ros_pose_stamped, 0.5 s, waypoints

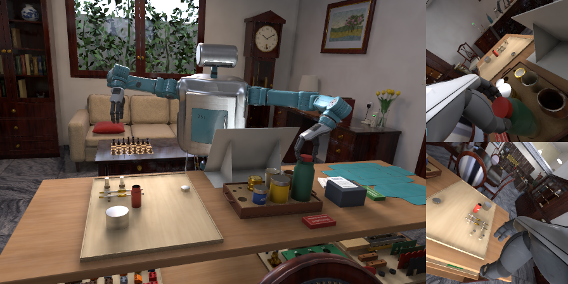R 469 -360 1093, 0 0 -100, 98 18 0, 67, tips 16 6 124, 24 87 125, 7 88 126. L 553 462 1031, 0 0 -100, -48 88 0, 45, tips 14 -14 125, 24 -74 125, 6 -74 125. Base. Camera 1709 270 1391, -95 -15 -28, -17 98 6
right_pose: {position: {x: 0.4688, y: -0.3600, z: 1.0929}, orientation: {x: -0.642, y: -0.767, z: 0.001, w: 0.002}}
right_gripper: {position: 0.0666}
right_thumb: {thumb_x: 0.0155, thumb_y: 0.0059, thumb_z: 0.1244}
right_index: {index_x: 0.0239, index_y: 0.0873, index_z: 0.1253}
right_middle: {middle_x: 0.0066, middle_y: 0.0878, middle_z: 0.1258}
left_pose: {position: {x: 0.5526, y: 0.4624, z: 1.0312}, orientation: {x: -0.247, y: 0.969, z: -0.001, w: 0.002}}
left_gripper: {position: 0.0447}
left_thumb: {thumb_x: 0.0145, thumb_y: -0.0145, thumb_z: 0.1246}
left_index: {index_x: 0.0244, index_y: -0.0743, index_z: 0.1255}
left_middle: {middle_x: 0.0057, middle_y: -0.0740, middle_z: 0.1251}
base: {forward: 0.0000, left: 0.0000, turn_left: 0.000}

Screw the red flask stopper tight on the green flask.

right_pose: {position: {x: 0.4685, y: -0.3599, z: 1.0931}, orientation: {x: -0.642, y: -0.767, z: 0.001, w: 0.002}}
right_gripper: {position: 0.0671}
right_thumb: {thumb_x: 0.0156, thumb_y: 0.0050, thumb_z: 0.1244}
right_index: {index_x: 0.0238, index_y: 0.0868, index_z: 0.1253}
right_middle: {middle_x: 0.0066, middle_y: 0.0880, middle_z: 0.1258}
left_pose: {position: {x: 0.5537, y: 0.4621, z: 1.0315}, orientation: {x: -0.608, y: 0.794, z: 0.000, w: 0.000}}
left_gripper: {position: 0.0562}
left_thumb: {thumb_x: 0.0155, thumb_y: -0.0114, thumb_z: 0.1246}
left_index: {index_x: 0.0244, index_y: -0.0816, index_z: 0.1255}
left_middle: {middle_x: 0.0062, middle_y: -0.0829, middle_z: 0.1252}
